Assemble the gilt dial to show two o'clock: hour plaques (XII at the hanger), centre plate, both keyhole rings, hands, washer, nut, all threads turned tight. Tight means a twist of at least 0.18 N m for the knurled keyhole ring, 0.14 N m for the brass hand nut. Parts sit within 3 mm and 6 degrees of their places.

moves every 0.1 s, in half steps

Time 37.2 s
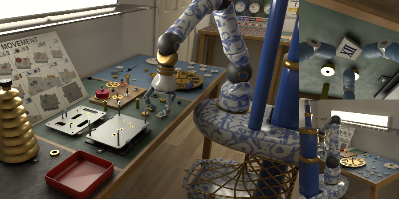C524 R511613477495600500434497425040t500472632i524514633m476514633e565516531

R501500502500500500500
hold
R500502500
R500512500
R501522502
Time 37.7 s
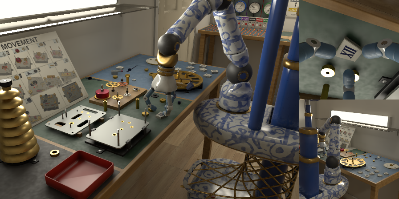C524 R511614477495600500434497425040t500472632i524514633m476514633e564516531

R501522502
R500516500
R500508500
R500502500
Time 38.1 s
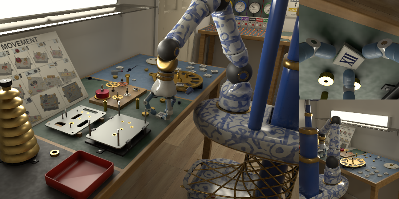C524 R511618478495600500434497425040t500472632i524514633m476514633e562517530

hold
hold
Rt500505500i496498500m504498500
hold
Rt500504500i496498500m504498500
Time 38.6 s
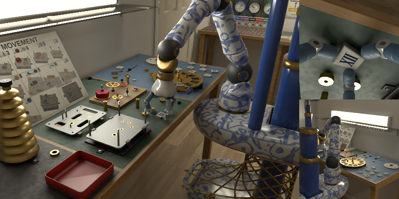C524 R511618478495600500434497425036t500475632i523513633m477513633e562517530

Rt500503500i496498500m504498500
Ri496498500m504498500
Rt500498500i499500500m501500500
R500500500500498500500t500500498i496498497m504498497
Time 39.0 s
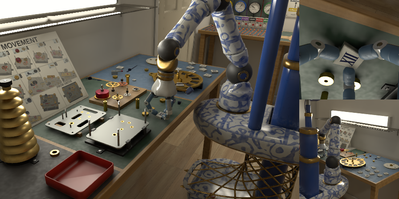C524 R511618478495600500434497425030t500476632i520511633m480511633e563517530

Rt500504497i493496495m508496495
Rt500506497i490495494m510495494
hold
R502492506500498503500
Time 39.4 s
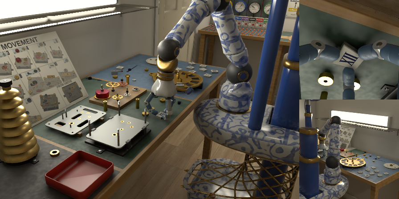C524 R511618478495600500435497424029t500477631i520510632m480511633e562517530

R505476514501492504500
R505460528502482506500
R504450546503472508500
R494448561505460506500
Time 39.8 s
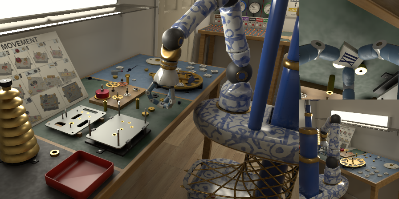C524 R511609486489599500449494414029t500478631i520510632m480511633e572513533

R479454567505446504500
R463462568504440499500
R453470568505436496500
R441480562505436496500
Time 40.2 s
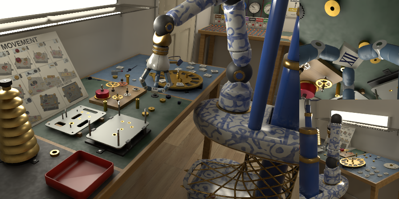C524 R504601499490599498487497401029t500478631i520510632m480511633e577511537

R434488555505438494500e441518538
R436492548507444493500
R442496539505454494500
R455498527504464495500
